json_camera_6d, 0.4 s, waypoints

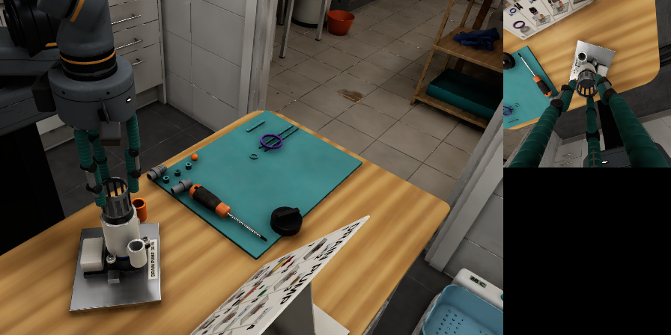R -215 27 647, -8 75 65, -37 59 -72, 45. Base. Camera 672, 8 -75 -65
{"arm": {"position": [-0.215, 0.027, 0.647], "rotation": [0.926, 0.299, -0.230, -0.368, 0.586, -0.722], "gripper": 0.045}, "base": [0.000, 0.000, 0.000]}

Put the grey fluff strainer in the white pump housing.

{"arm": {"position": [-0.216, 0.033, 0.654], "rotation": [0.926, 0.299, -0.230, -0.369, 0.586, -0.721], "gripper": 0.041}, "base": [0.000, 0.000, 0.000]}
